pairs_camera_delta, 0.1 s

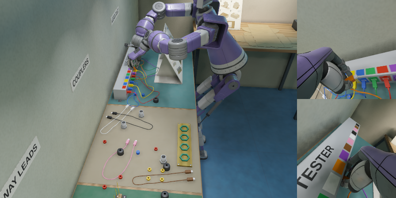R -75 -296 1897, -1 80 60, 12 -60 79, 7, tips 14 36 124, 24 57 125, 5 58 125, -10 43 56. L -89 -198 1597, -2 80 61, 94 -19 28, 8, tips 15 -34 124, 23 -57 126, 6 -58 126, -10 -43 56. Base. Camera 966, -1 -80 -60

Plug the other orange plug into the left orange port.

R: position x=-10 y=-1 z=+1 rotation rx=-0.4 ry=+0.3 rz=-0.7 grip=-7 thumb thumb_x=+4 thumb_y=+27 thumb_z=-12 index index_x=-3 index_y=-14 index_z=-6 middle middle_x=+0 middle_y=-12 middle_z=-6 ring ring_x=+0 ring_y=-1 ring_z=+0 | L: position x=-2 y=+1 z=+1 rotation rx=+0.0 ry=+0.1 rz=-0.1 grip=-8 thumb thumb_x=+3 thumb_y=-19 thumb_z=-7 index index_x=-2 index_y=+11 index_z=-4 middle middle_x=-1 middle_y=+9 middle_z=-4 ring ring_x=+0 ring_y=+0 ring_z=+0 | base forward=+0 left=+0 turn_left=+0.0
